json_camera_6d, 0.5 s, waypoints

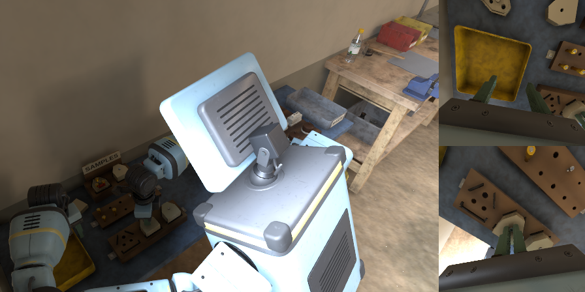R -239 247 1034, -7 73 68, -6 -68 73, 8. L -454 284 933, -7 73 68, 74 -42 53, 62. Base. Camera 973, 7 -73 -68
{"right": {"position": [-0.239, 0.247, 1.034], "rotation": [-0.996, -0.012, -0.091, -0.058, -0.683, 0.728], "gripper": 0.008}, "left": {"position": [-0.454, 0.284, 0.933], "rotation": [-0.672, -0.535, 0.512, 0.738, -0.422, 0.527], "gripper": 0.062}, "base": [0.000, 0.000, 0.000]}

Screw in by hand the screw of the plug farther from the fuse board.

{"right": {"position": [-0.240, 0.247, 1.034], "rotation": [-0.501, -0.614, 0.611, 0.862, -0.292, 0.414], "gripper": 0.000}, "left": {"position": [-0.455, 0.284, 0.933], "rotation": [-0.672, -0.535, 0.512, 0.738, -0.422, 0.527], "gripper": 0.062}, "base": [0.000, 0.000, 0.000]}
